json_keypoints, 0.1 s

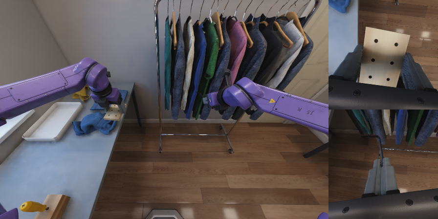R 554 -197 398, 68 17 -71, 25 -97 0, 3. L 525 228 369, 20 -2 -98, -9 -100 0, 68. Base. Head 0 45. Camera 133 0 759, 71 0 -71, 0 -100 0
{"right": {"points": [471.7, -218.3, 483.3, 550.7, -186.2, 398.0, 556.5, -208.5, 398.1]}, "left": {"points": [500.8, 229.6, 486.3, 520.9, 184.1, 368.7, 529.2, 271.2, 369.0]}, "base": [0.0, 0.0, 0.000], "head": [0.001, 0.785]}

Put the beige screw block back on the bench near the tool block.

{"right": {"points": [470.3, -218.4, 483.8, 549.8, -187.7, 398.7, 554.9, -207.1, 398.8]}, "left": {"points": [499.5, 229.4, 487.0, 520.3, 188.9, 369.4, 527.6, 266.1, 369.7]}, "base": [3.1, 0.0, 0.001]}
